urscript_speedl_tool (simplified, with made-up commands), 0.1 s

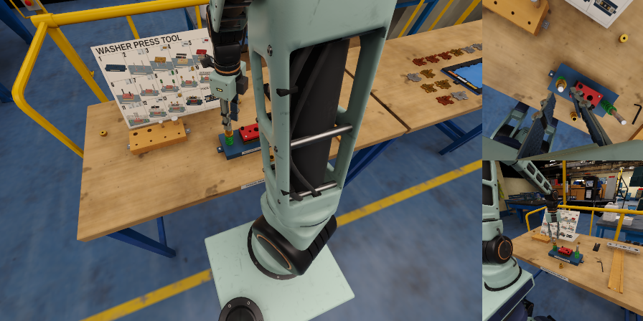R -33 468 451, 0 100 1, 44 -1 90, 37. Base. Camera 625, 0 85 53, 100 0 0

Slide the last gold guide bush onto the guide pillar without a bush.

speedl(in_tool([-0.217, 0.019, -0.062, 0.06, -0.02, 0.23]), a=5)
rq_move(162)
set_base([0.000, 0.000, 0.00])
